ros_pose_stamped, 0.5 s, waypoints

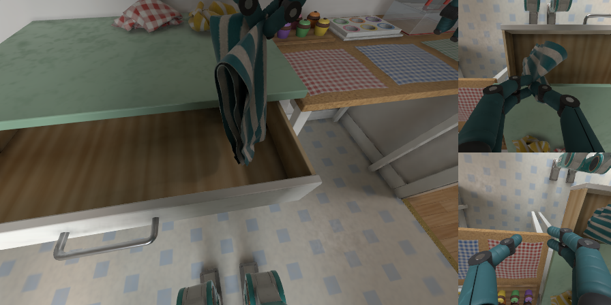R 383 -373 954, 1 9 -100, -17 98 8, 40, tips 0 -29 145, 12 28 147, -12 28 147. L 376 -72 974, 1 -1 -100, 4 100 -1, 0, tips 0 2 144, 12 -11 146, -12 -11 145. Base. Head -9 57. Camera 177 -10 1031, 54 -8 -84, -15 -99 0
right_pose: {position: {x: 0.3832, y: -0.3725, z: 0.9538}, orientation: {x: -0.086, y: 0.995, z: 0.043, w: 0.006}}
right_gripper: {position: 0.0404}
right_thumb: {thumb_x: 0.0000, thumb_y: -0.0293, thumb_z: 0.1453}
right_index: {index_x: 0.0115, index_y: 0.0283, index_z: 0.1467}
right_middle: {middle_x: -0.0115, middle_y: 0.0283, middle_z: 0.1467}
left_pose: {position: {x: 0.3763, y: -0.0719, z: 0.9737}, orientation: {x: 0.020, y: 1.000, z: -0.005, w: 0.007}}
left_gripper: {position: 0.0000}
left_thumb: {thumb_x: 0.0000, thumb_y: 0.0018, thumb_z: 0.1439}
left_index: {index_x: 0.0115, index_y: -0.0105, index_z: 0.1455}
left_middle: {middle_x: -0.0115, middle_y: -0.0113, middle_z: 0.1449}
base: {forward: 0.0000, left: 0.0000, turn_left: 0.000}
head: {pan: -0.151, tilt: 0.998}

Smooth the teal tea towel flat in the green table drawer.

right_pose: {position: {x: 0.3830, y: -0.3726, z: 0.9532}, orientation: {x: -0.086, y: 0.995, z: 0.043, w: 0.006}}
right_gripper: {position: 0.0406}
right_thumb: {thumb_x: 0.0000, thumb_y: -0.0294, thumb_z: 0.1453}
right_index: {index_x: 0.0115, index_y: 0.0284, index_z: 0.1467}
right_middle: {middle_x: -0.0115, middle_y: 0.0284, middle_z: 0.1467}
left_pose: {position: {x: 0.3764, y: -0.0932, z: 1.0153}, orientation: {x: 0.007, y: 1.000, z: 0.000, w: 0.008}}
left_thumb: {thumb_x: 0.0000, thumb_y: -0.0160, thumb_z: 0.1330}
left_index: {index_x: 0.0115, index_y: 0.0048, index_z: 0.1386}
left_middle: {middle_x: -0.0115, middle_y: 0.0020, middle_z: 0.1394}
